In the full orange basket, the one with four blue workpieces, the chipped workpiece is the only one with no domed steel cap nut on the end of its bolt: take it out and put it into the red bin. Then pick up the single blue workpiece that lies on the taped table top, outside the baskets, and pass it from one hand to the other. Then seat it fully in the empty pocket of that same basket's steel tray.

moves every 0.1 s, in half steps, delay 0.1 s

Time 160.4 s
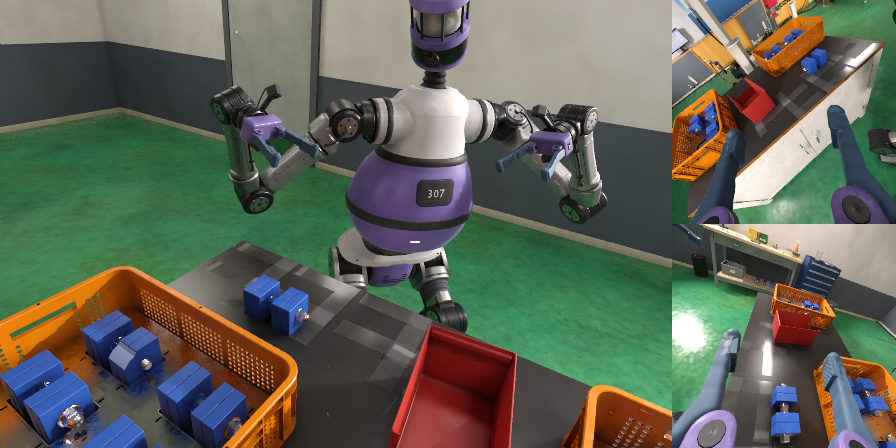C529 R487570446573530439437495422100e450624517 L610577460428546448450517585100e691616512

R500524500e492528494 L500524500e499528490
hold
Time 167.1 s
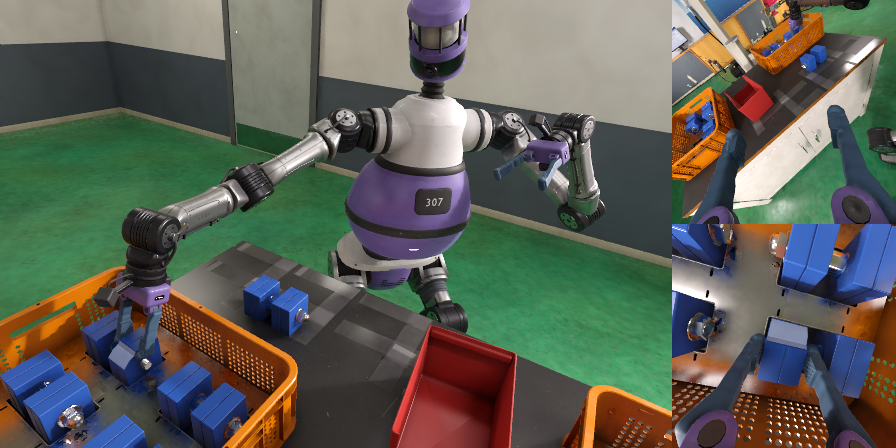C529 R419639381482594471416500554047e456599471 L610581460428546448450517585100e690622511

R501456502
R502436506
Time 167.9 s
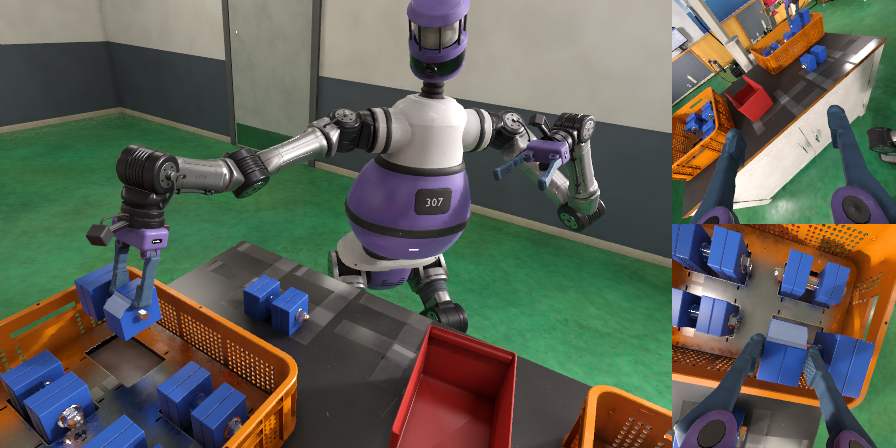C529 R422611383482594471416501554047e453589471 L610581460428546448450517585100e690621511

R570454495501480502500
R587474490500476500500
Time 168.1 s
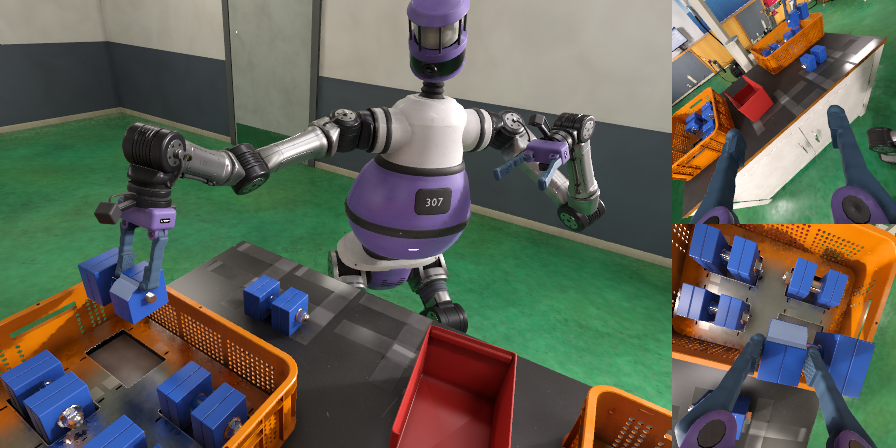C529 R429602384484594470412500548047e454587470 L610581460428546448450517585100e690622511

R600488484500472500500
R607498481501468502500
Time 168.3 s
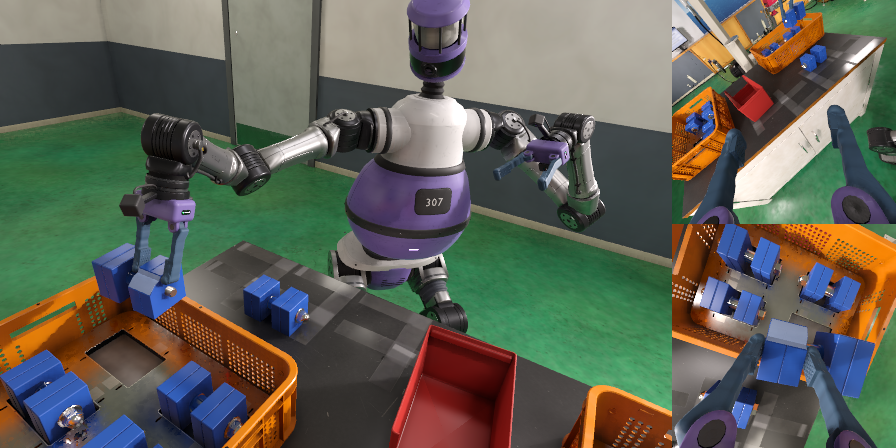C529 R440600382487594468408501539047e456588468 L610581460428546448450517585100e690622511

R611502480501466502500
R610500483500466500500
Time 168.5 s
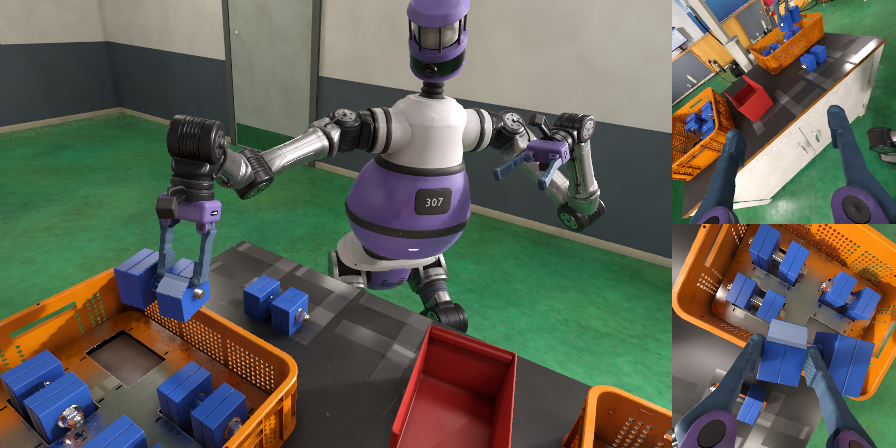C529 R449600381490594467405500530047e457589468 L610581460428546448450517585100e690621511

R610500483502466499500
R610500483500466500500
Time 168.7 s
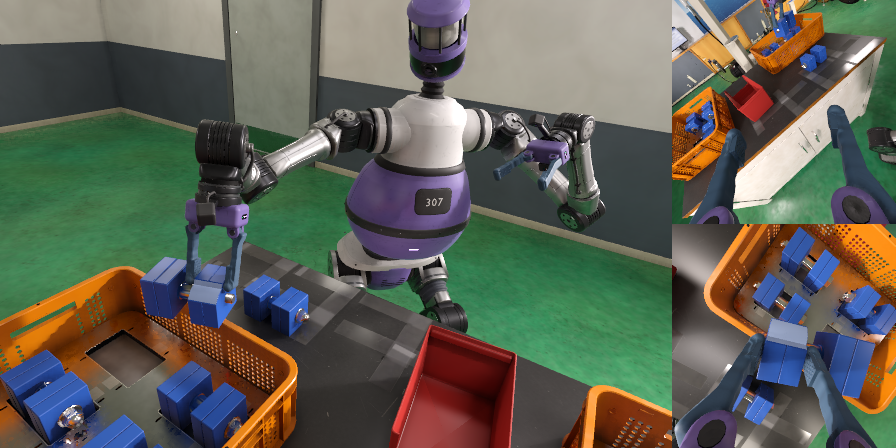C529 R461601378494594466402500517047e460591465 L610581460428546448450517585100e690621511

R611500480500468500500
R609500481500468500500
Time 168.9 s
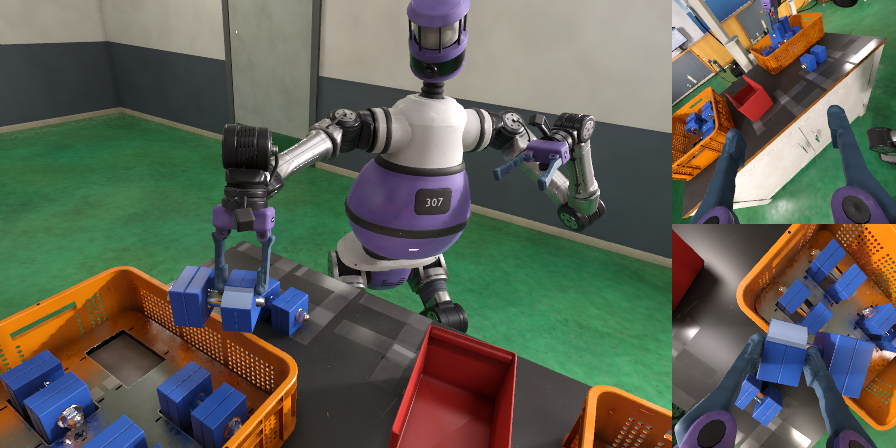C529 R473601376499594466400500504047e464592463 L610581460428546448450517585100e690621511

R610500483499466503500
R610498483498468501500
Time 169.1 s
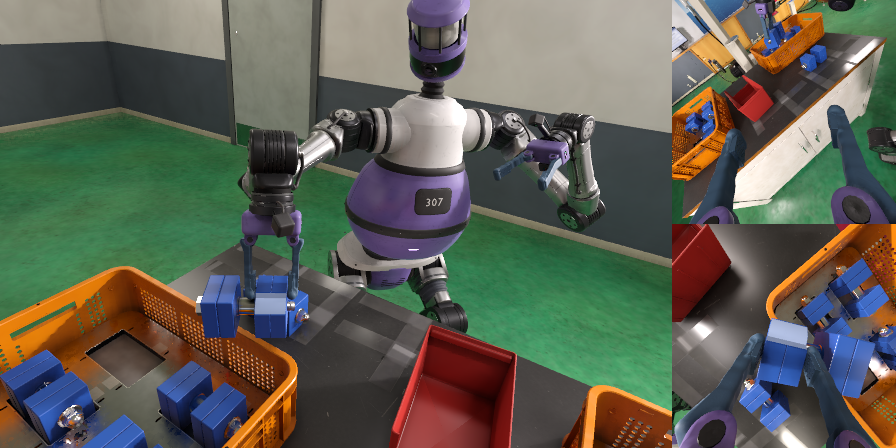C529 R485602374503594467400501492047e469592459 L610581460428546448450517585100e690621511

R610498483500468500500
R610500483500468500500e562496470
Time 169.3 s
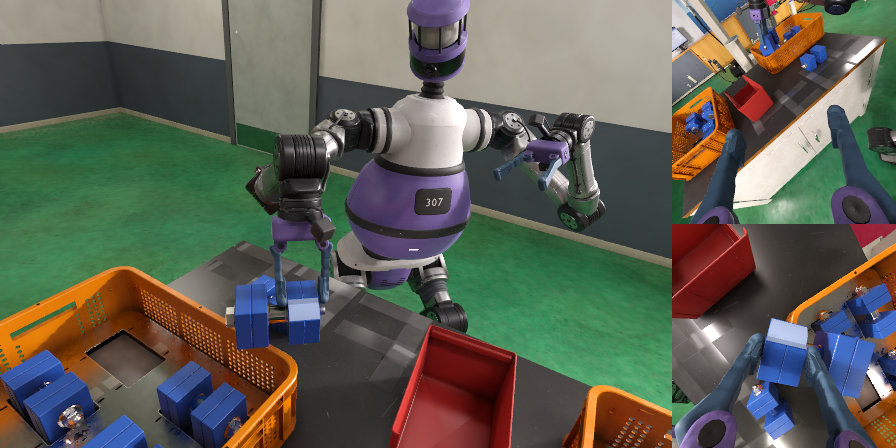C529 R498602372507594467402501479047e474592456 L610581460428546448450517585100e690621511

R608500483498468501500e563498474
R610500483498466501500
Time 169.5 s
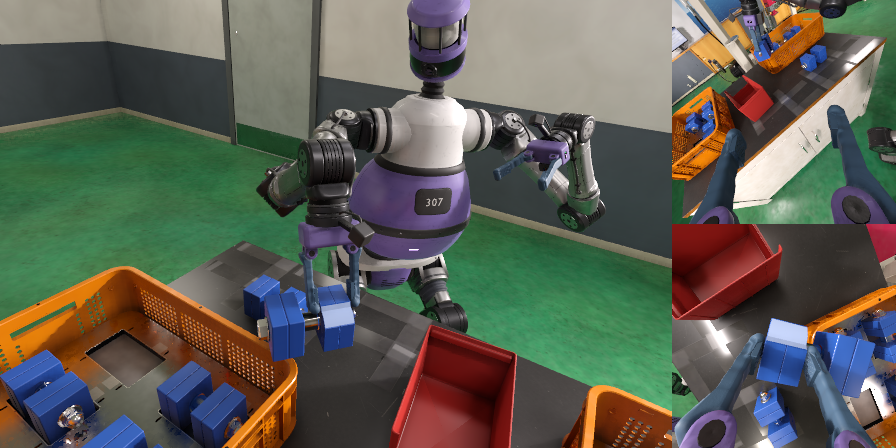C529 R510602370512594469406501467047e481591453 L610581460428546448450517585100e690621511

R610498483498466501500
R608498483499468503500
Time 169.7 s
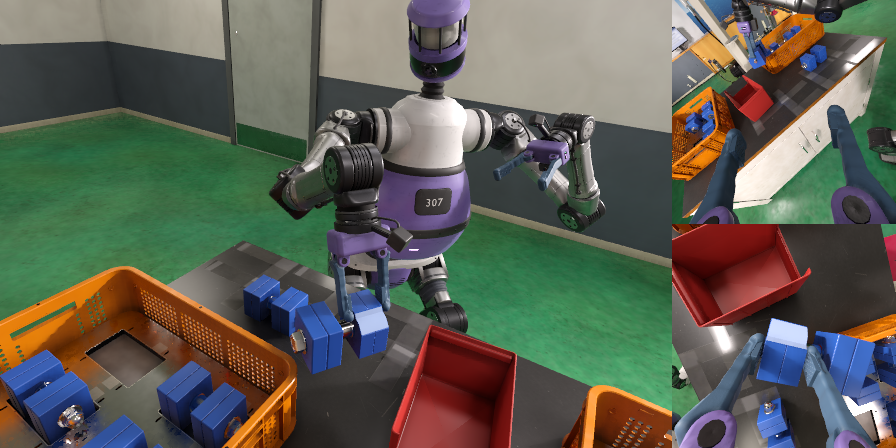C529 R522603368516594470411501455047e488590450 L610581460428546448450517585100e690622511

R608500483499468503500
R606500484498470501500
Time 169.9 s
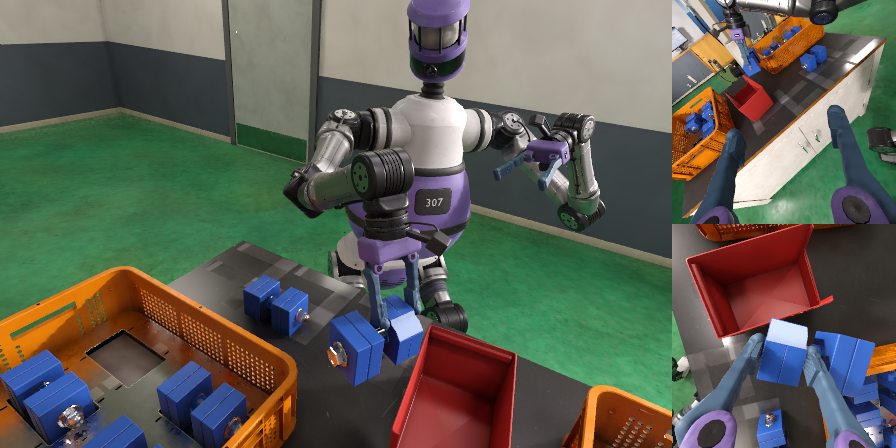C529 R534603366519594473417501444047e496587447 L610581460428546448450517585100e690622511

R600498484498470501500
R586496486498474501500
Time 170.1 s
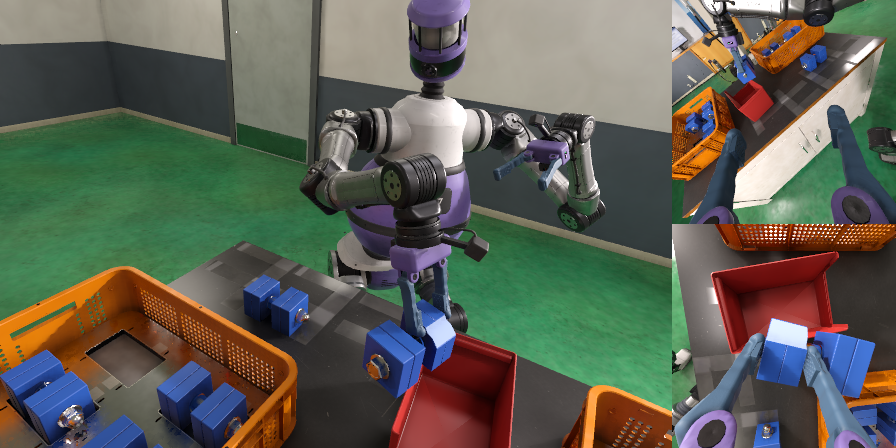C529 R546604364523594475425501434047e505584446 L610581460428546448450517585100e690622511

R568496489498480501500
R546498492498488501500
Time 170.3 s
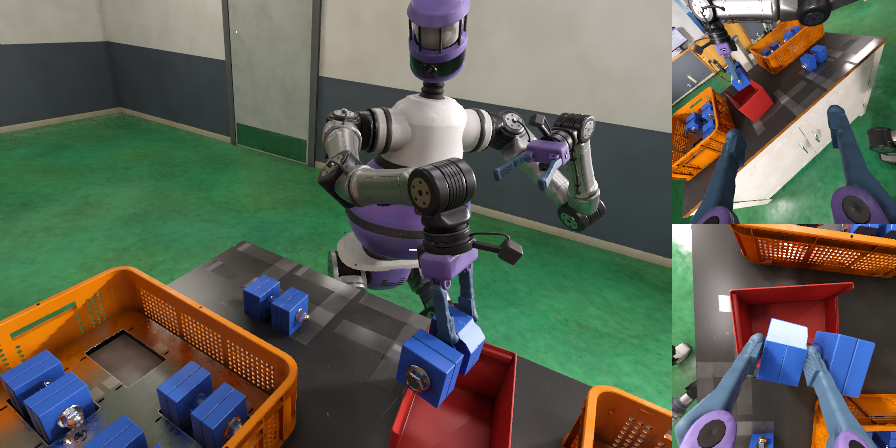C529 R556604363525594478432501426047e514578445 L610581460428546448450517585100e690621511

R528496496498492501500
R511496496
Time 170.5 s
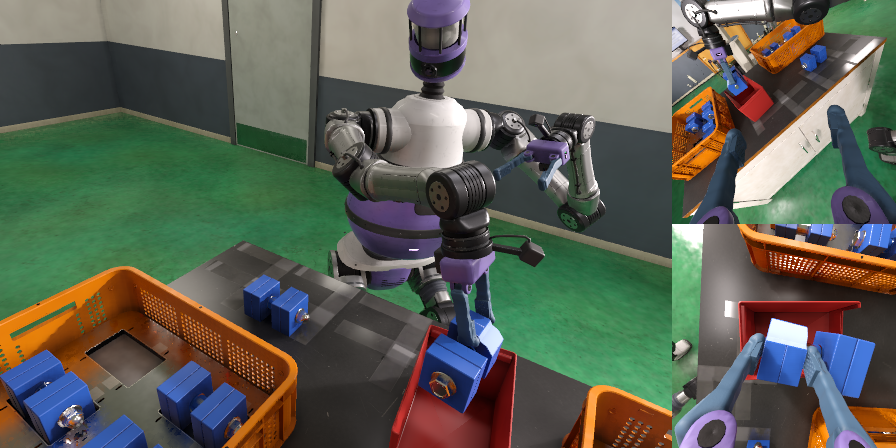C529 R562604362526594479436501423047e521574446 L610581460428546448450517585100e690622511

hold
R500496500
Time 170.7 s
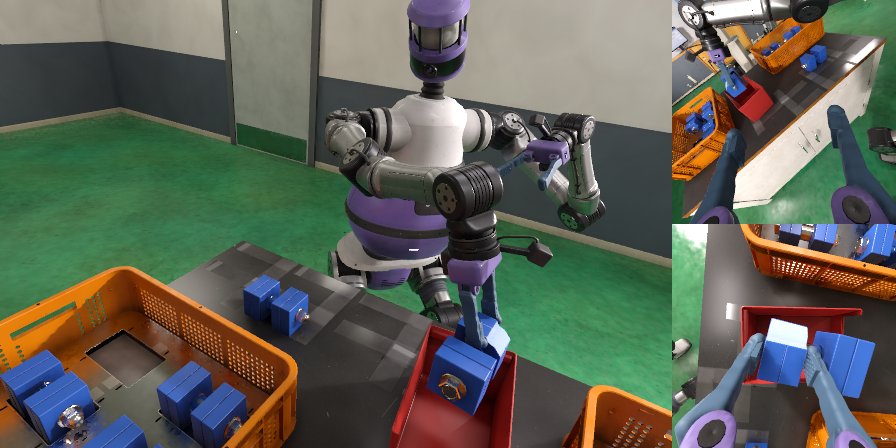C529 R564604362527594480438501422047e523572446 L610581460428546448450517585100e690622511

R500496500498500501500
hold
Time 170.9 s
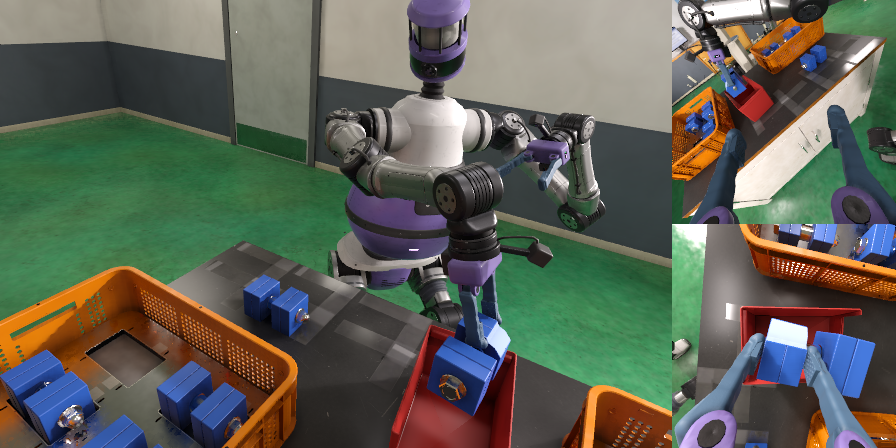C529 R564604362527594480438501422047e523572446 L610581460428546448450517585100e690622511

R500498500
R500504500498500501500
